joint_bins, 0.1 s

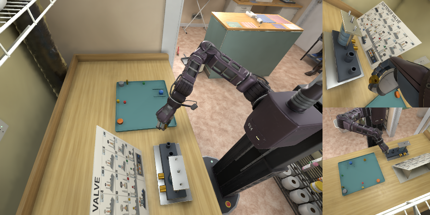R joints 114 45 -112 108 86 -48 32, 524 -92 133, -1 -1 -100, 82 57 -1, 18, tips 13 23 104, 19 53 105, 4 55 105, -8 36 47, -18 35 43. Torso joints 752. Base. Camera 656 282 723, -17 -63 -76, -98 16 9

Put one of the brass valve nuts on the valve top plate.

128 116 132 121 134 127 125 11 128 128 128 128 128 128 128 128 128 128 128 128 128 128 128 128 128 128 128
